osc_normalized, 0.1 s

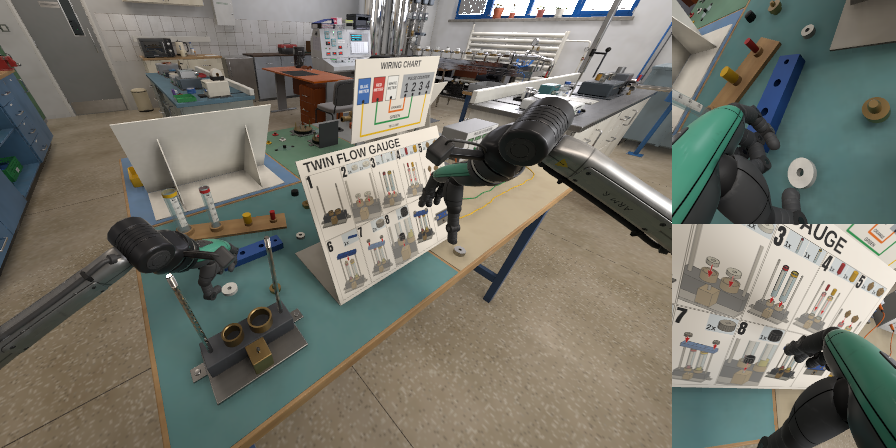R 518 -267 173, 0 0 -100, 100 0 0, 96, tips 15 -12 123, 21 106 124, 4 106 125, -13 107 122, -28 104 102. L 539 163 25, 0 0 -100, -96 28 0, 27, tips 16 -18 107, 16 -75 108, 6 -44 74, -10 -40 67, -21 -39 59. Base. Head -8 29. Camera 152 -13 456, 79 -12 -60, -14 -99 2

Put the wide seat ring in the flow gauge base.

[0.000, 0.000, 0.000, 0.000, 0.000, 0.000, -1.00, 0.000, 0.000, 0.000, 0.000, 0.000, 0.000, 0.000, 0.000, 0.000, 0.000, 0.000, 0.000, 0.000, 0.000, 0.000, 0.000, 0.000, 0.000, 0.000, 0.000, 0.000, 0.53, 0.000, 0.027, 0.004, -0.007, -0.026, 0.010, 0.000, 0.006, 0.006, 0.000, 0.000, 0.012, 0.000, 0.000, 0.006, 0.000, 0.000, 0.000, 0.000, 0.000]
